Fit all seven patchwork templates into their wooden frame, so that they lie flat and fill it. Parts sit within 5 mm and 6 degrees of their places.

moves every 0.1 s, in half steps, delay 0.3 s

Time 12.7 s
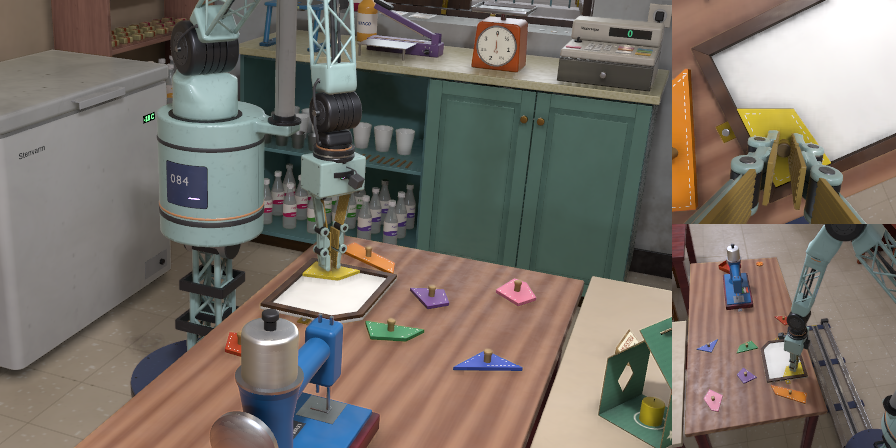C520 R501698718500600500418500443013e484499743

R500502500500500500523
R500500500
hold
R500496502
R502484502
R505472507
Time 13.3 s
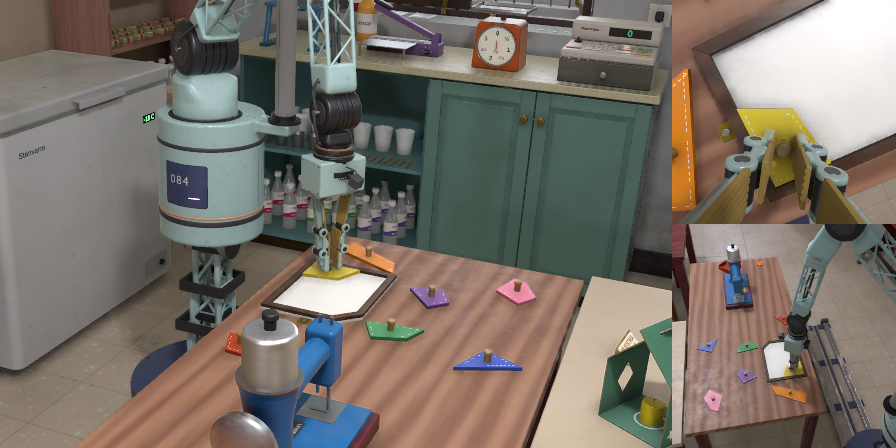C520 R501698718500600500418500443021e484500743

R516458520
R530456536500498500500
R550468556500496500500
R561488569502496500500
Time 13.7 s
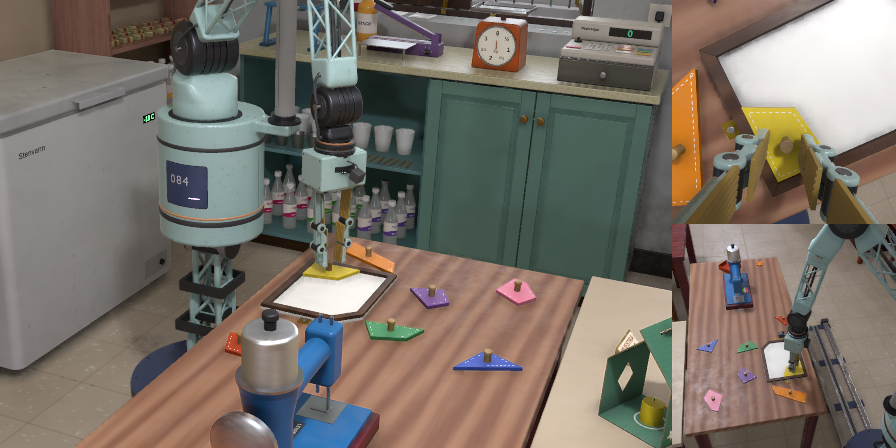C520 R502694719500600500418500443036e483497746

R568504574502496500500
R566508574502496500500
R557512565502496500500
R545516551
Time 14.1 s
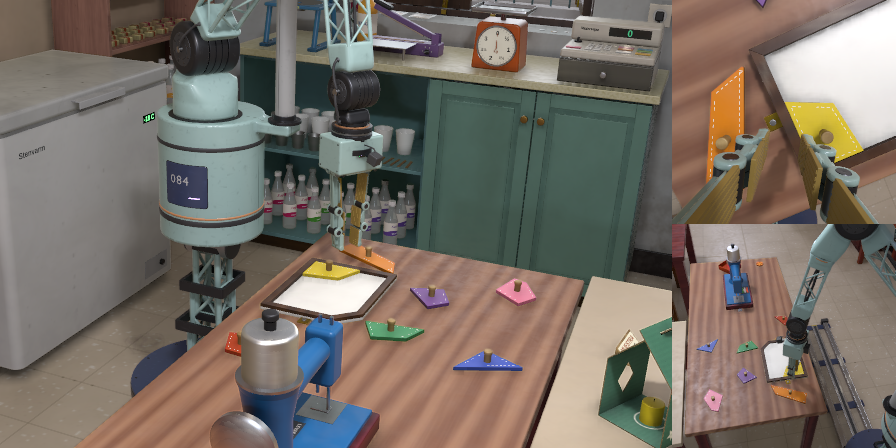C520 R512689731500600499419500441036e489491756

R526516533502498498500
R516516520
hold
R502504502
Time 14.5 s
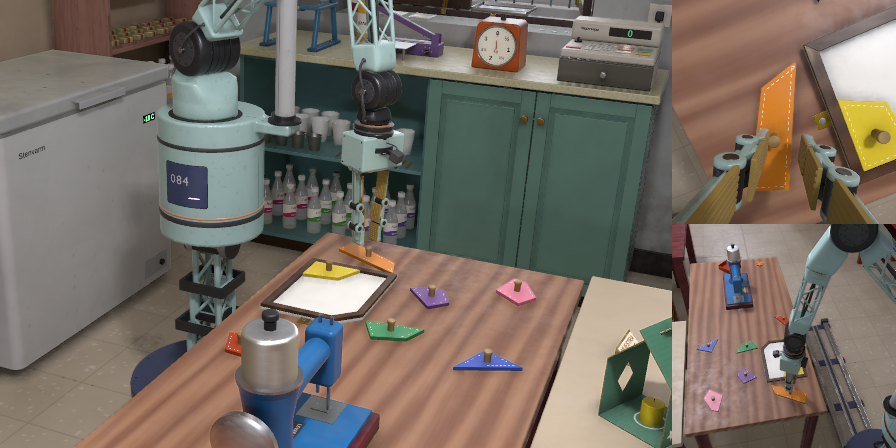C520 R523691743499600499420499440036e500493765

hold
hold
R498512500
R498524500
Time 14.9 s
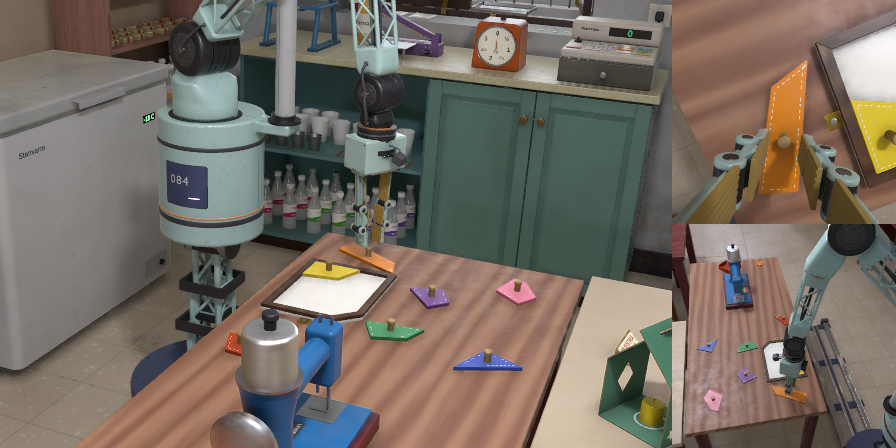C520 R524693744500600500421499439036e503494765

R498532500
R500528500500500500464
R500520500
R500512498
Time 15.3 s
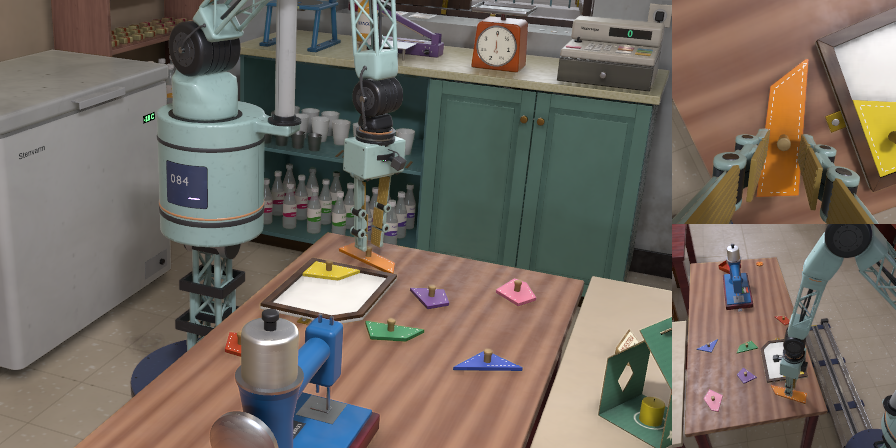C520 R524696744500600500421500439036e504496764

hold
R500500500
hold
hold
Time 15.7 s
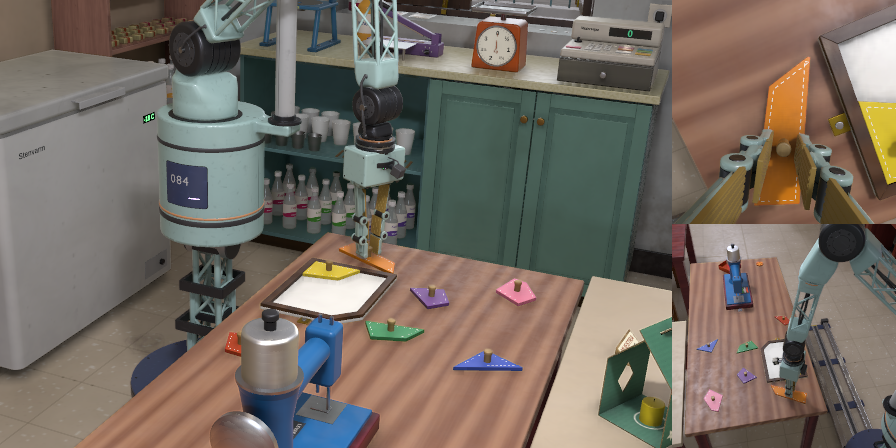C520 R524700744500600500421500439021e506500761

hold
hold
R500486498
R499470492500504500500
R495446473500514500500
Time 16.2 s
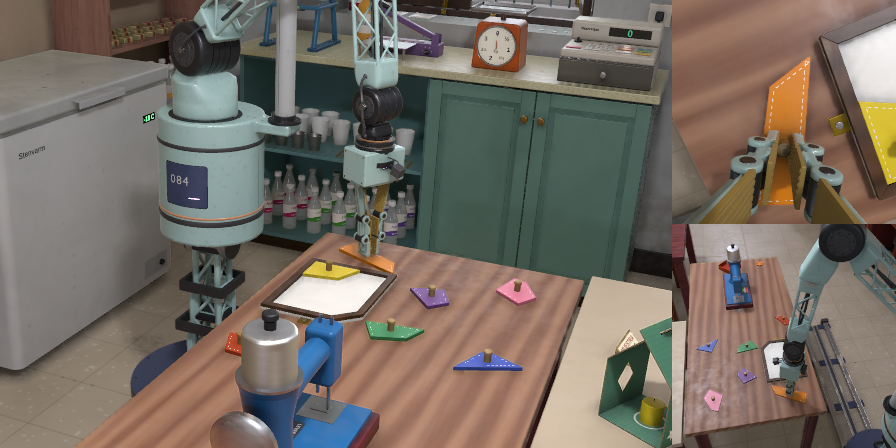C520 R524700744500600500421500439013e506500761

R492438449500526500500
R489450420502540500500
R487474398502552500500
R487494386500558500500
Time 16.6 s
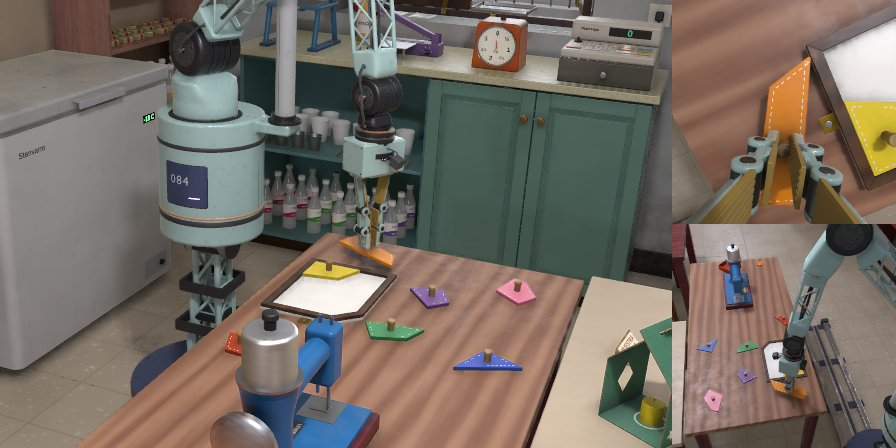C520 R524693741500600499417500444013e502496763

R485500386498558502500
R485500388496558502500
R485502388496558502500
R485504388496558502500
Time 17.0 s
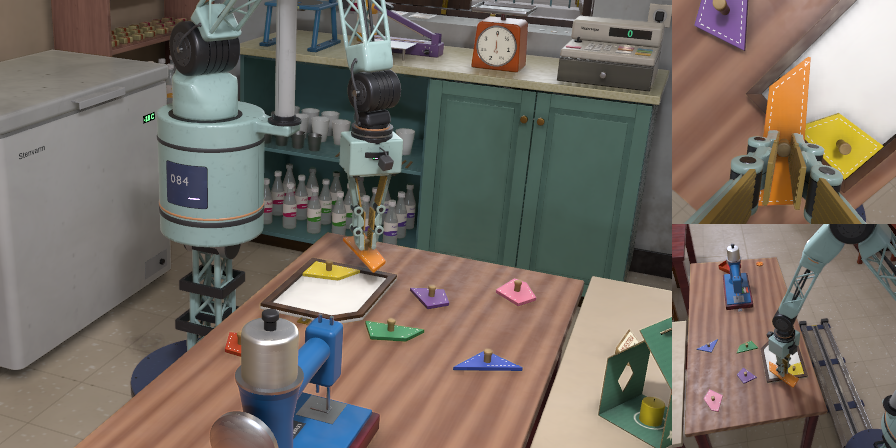C520 R521687720500600502402501478013e492494756

R486510392494554499500
R488526412494544499500
R489536436494532499500
R496538463494520501500
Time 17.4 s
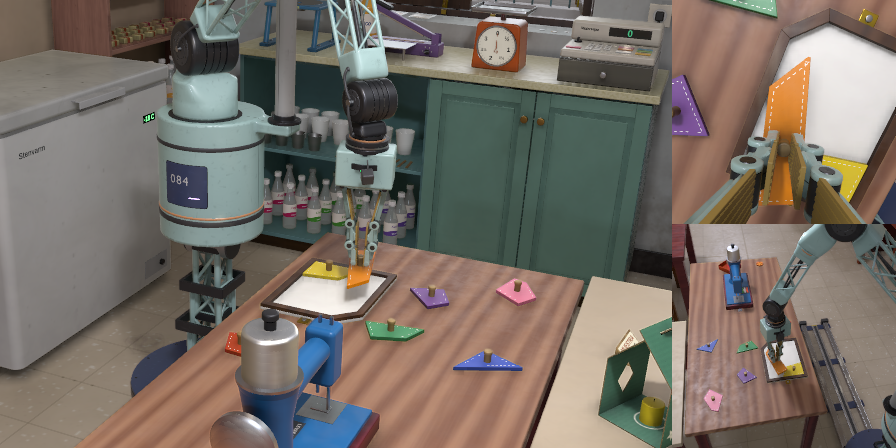C520 R517688698500600502402499519013e486499745

R500528484
R500514498496502500500
hold
hold
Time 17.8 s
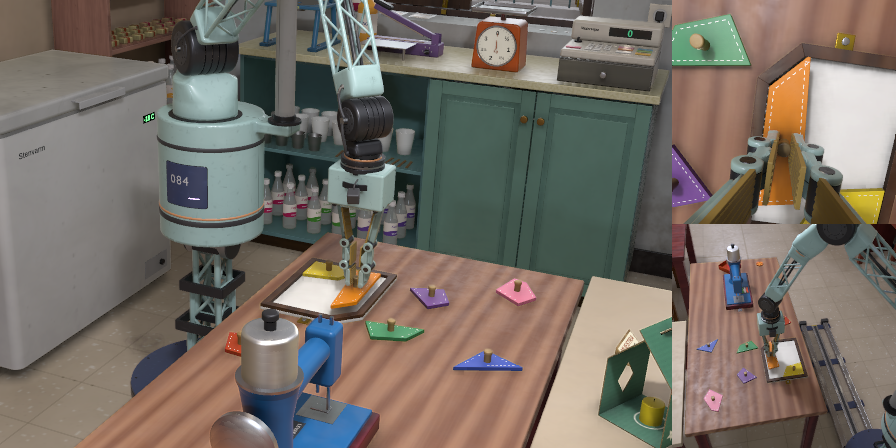C520 R515694686500600501408499539013e484507736

hold
R500504500
R500508500
R500514500
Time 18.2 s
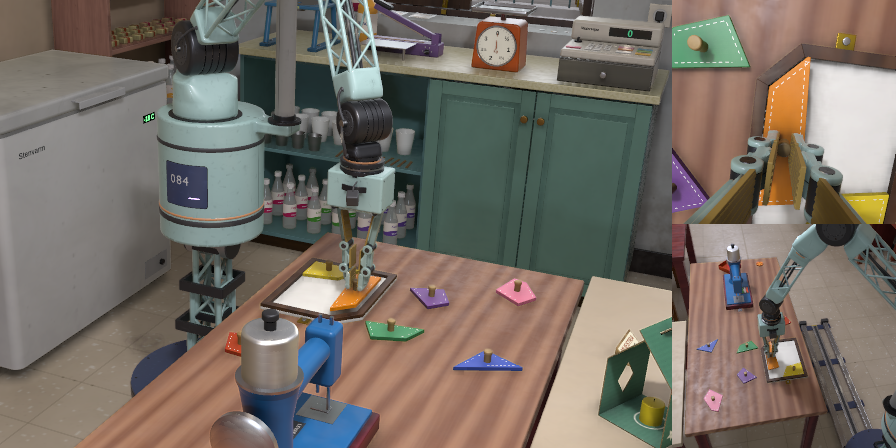C520 R515695686500600500408500539013e484507736

R500516500
R502512500
R502510498
R502506496
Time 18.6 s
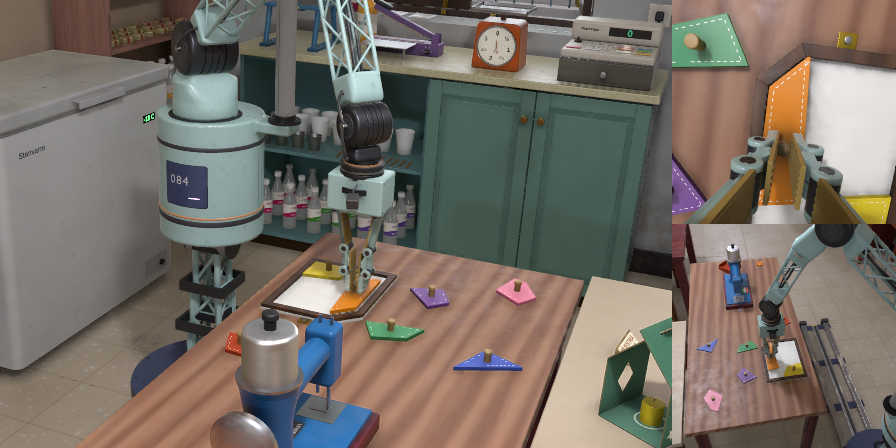C520 R515697686500600500408500539013e485509735

R502504496
hold
R500502498
hold
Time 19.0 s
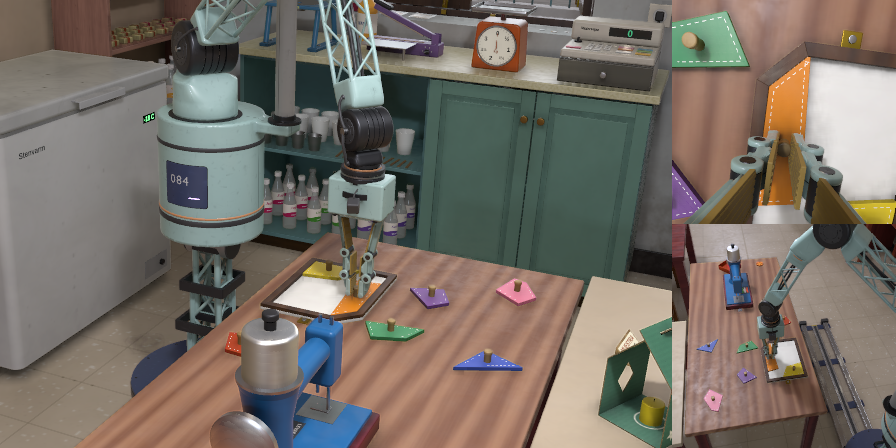C520 R516699686500600500408500539013e485510734

hold
R500500498500500500523
hold
R500498498
R502496498
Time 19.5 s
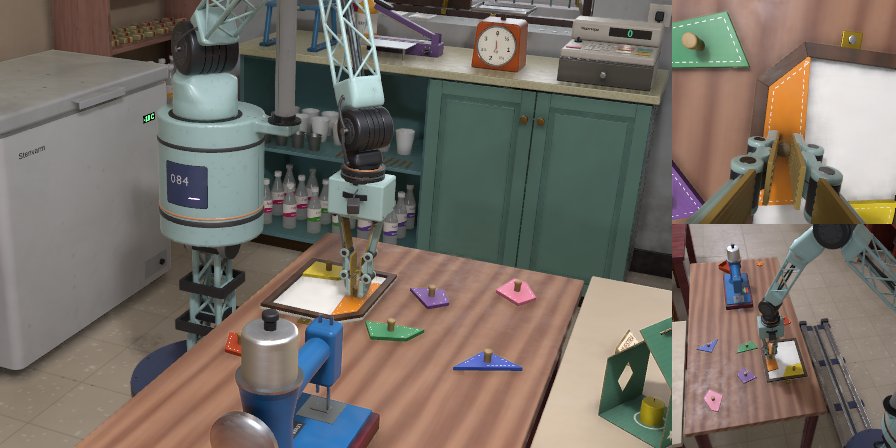C520 R516699686500600500408500539013e485511734

R502484496
R507470493
R523454476
R539454460
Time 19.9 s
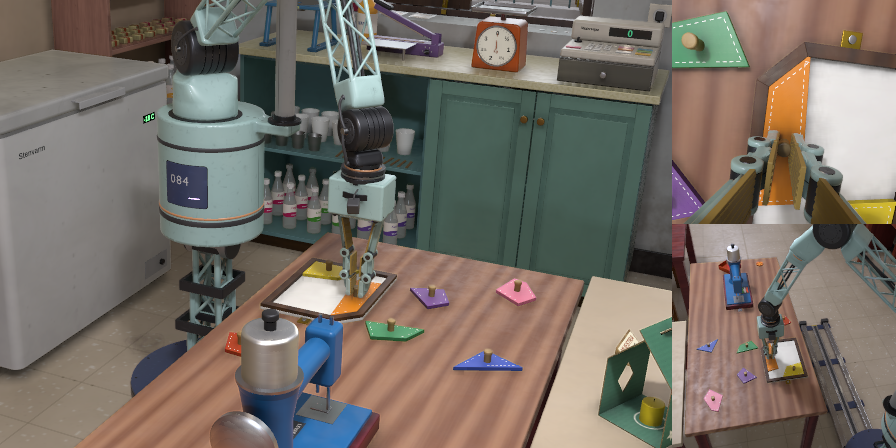C520 R516698686500600501408500539013e485510734

R559468440
R571488427
R579502420
R582504419
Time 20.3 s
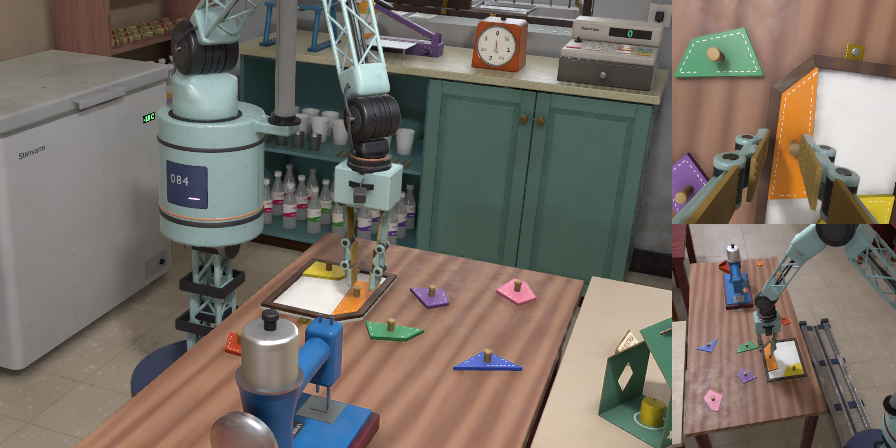C520 R520691681500600500408500539036e485507736

R584502419
R584502419
R582502417
R582502417
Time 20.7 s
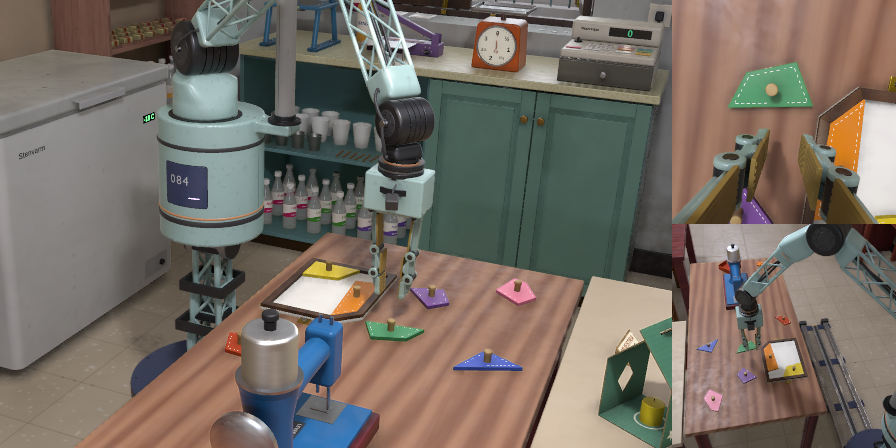C520 R534689666499600502408499539036e491518731

R582504417
R582506419
R579508420
R577508424
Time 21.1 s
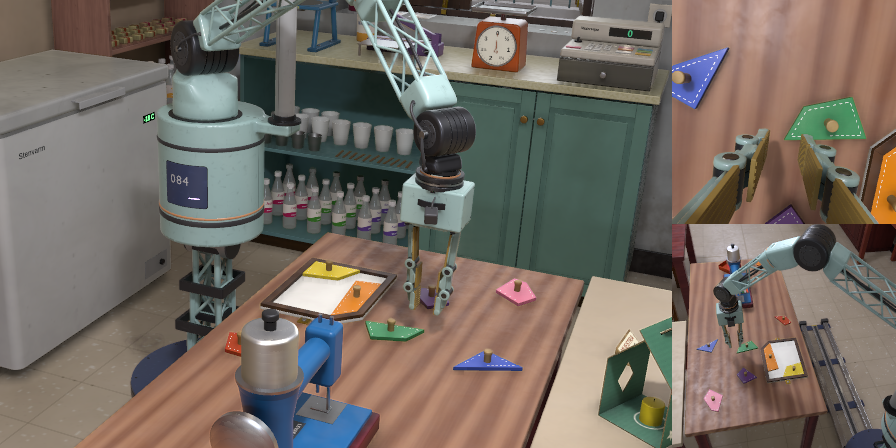C520 R548689651499600502408498539036e498534725

R568514433
R559518442
R541520460
R525518475
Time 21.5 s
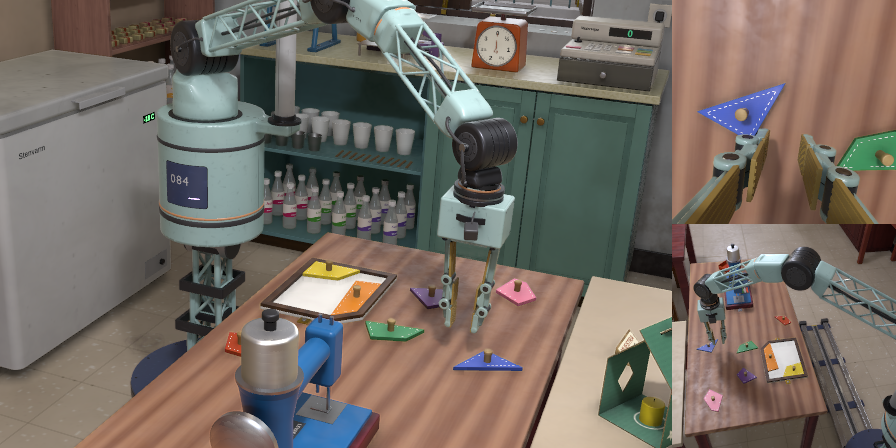C520 R564689635499600502408498539036e505556719

R509512489496498498500
hold
hold
hold
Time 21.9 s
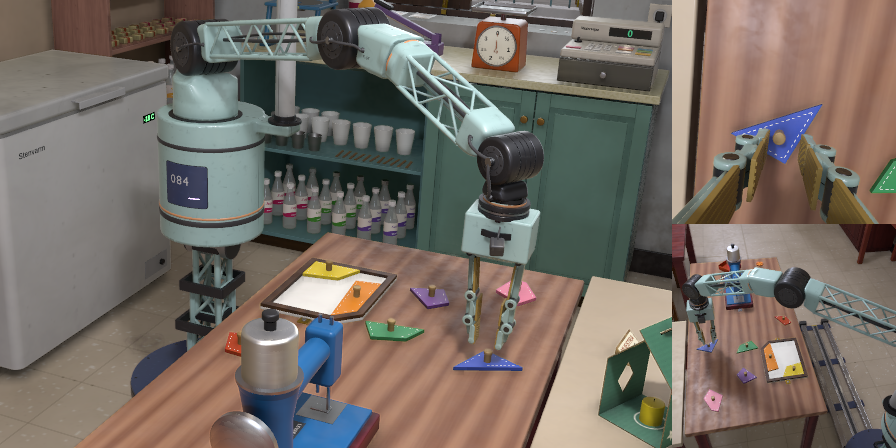C520 R574692624499600501408499539036e509576715

R502500498
hold
R500506500
R500516500
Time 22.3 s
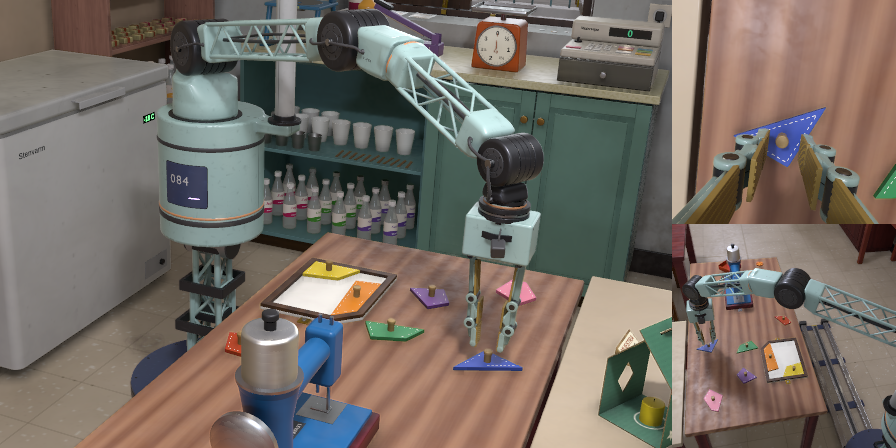C520 R575693624500600500407499538036e509576716

R502526500
R502532498
R500528500500500500464
R500518500
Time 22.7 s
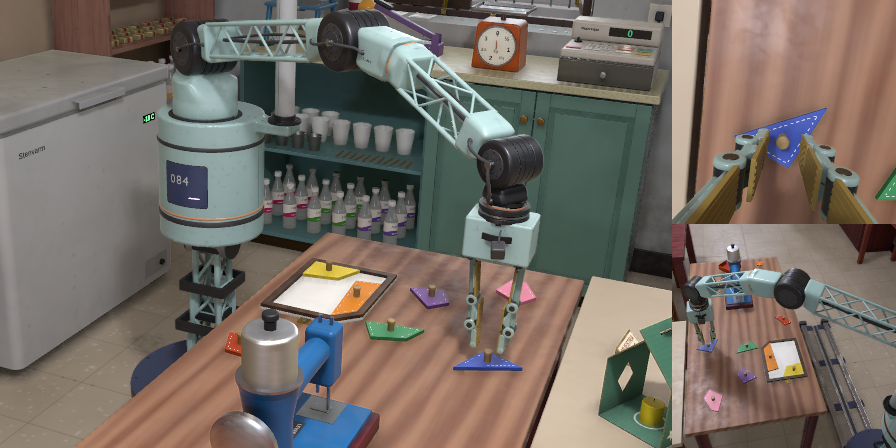C520 R575694624500600500407500538036e509577715

R500508500
hold
hold
hold
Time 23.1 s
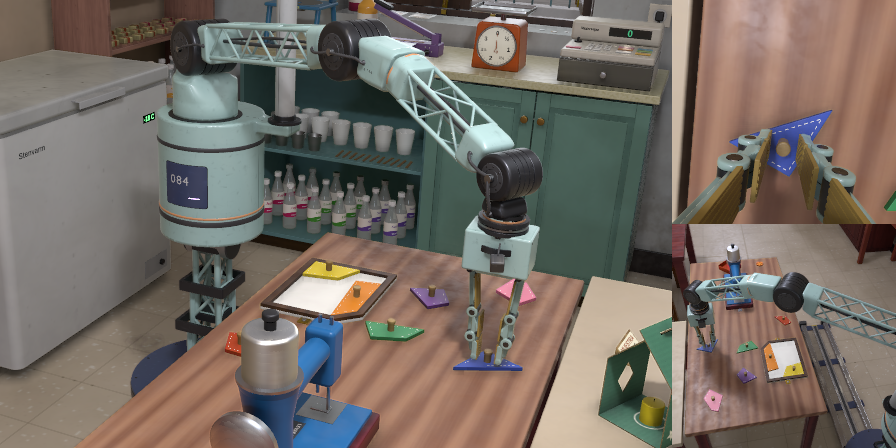C520 R575700624499600501407499538025e510581715

hold
hold
R498486502
R494468503500496500500
R476446513500486500500
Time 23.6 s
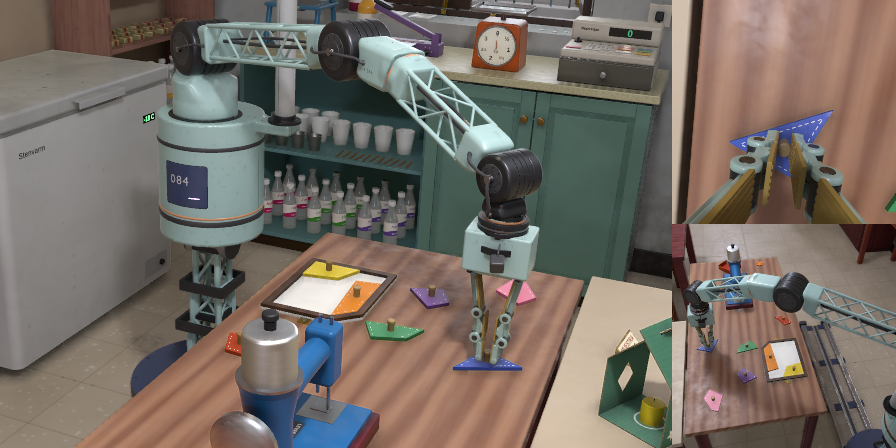C520 R575700624500600500407500538014e510581715

R457438525500474500500
R433448539500462500500
R418468547502452500500
R407490554504446502500
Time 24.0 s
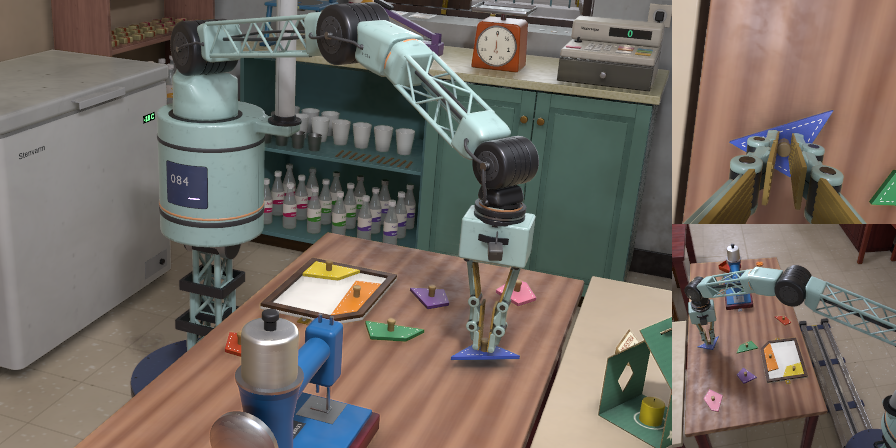C520 R572693625500600500405500532014e508572716

R403494557504442502500
R399496559504440504500
R399500559504440504500
R399502559504440504500
